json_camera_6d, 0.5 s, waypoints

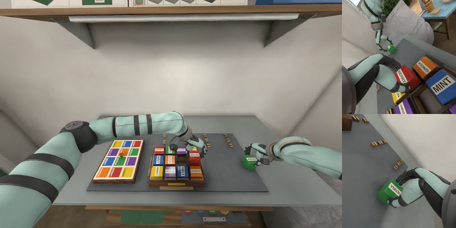R 377 208 532, 0 83 56, -1 -56 83, 48, tips 13 9 104, 20 70 105, 5 70 106. L 107 182 505, 1 83 55, -100 0 2, 41, tips 12 -10 105, 20 -64 105, 5 -64 106. Base. Camera 538, -1 -83 -56
{"right": {"position": [0.377, 0.208, 0.532], "rotation": [-1.000, 0.011, -0.008, -0.012, -0.556, 0.831], "gripper": 0.048, "thumb": [0.013, 0.009, 0.104], "index": [0.020, 0.070, 0.105], "middle": [0.005, 0.070, 0.106]}, "left": {"position": [0.107, 0.182, 0.505], "rotation": [-0.017, 0.554, -0.833, -1.000, -0.001, 0.020], "gripper": 0.041, "thumb": [0.012, -0.010, 0.105], "index": [0.020, -0.064, 0.105], "middle": [0.005, -0.064, 0.106]}, "base": [0.000, 0.000, 0.000]}

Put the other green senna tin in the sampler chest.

{"right": {"position": [0.376, 0.210, 0.534], "rotation": [-1.000, 0.011, -0.008, -0.013, -0.557, 0.831], "gripper": 0.028, "thumb": [0.013, 0.014, 0.105], "index": [0.020, 0.065, 0.105], "middle": [0.005, 0.064, 0.105]}, "left": {"position": [0.108, 0.210, 0.525], "rotation": [-0.017, 0.560, -0.828, -1.000, 0.004, 0.024], "gripper": 0.044, "thumb": [0.012, -0.008, 0.105], "index": [0.020, -0.065, 0.105], "middle": [0.005, -0.066, 0.106]}, "base": [0.000, 0.000, 0.000]}
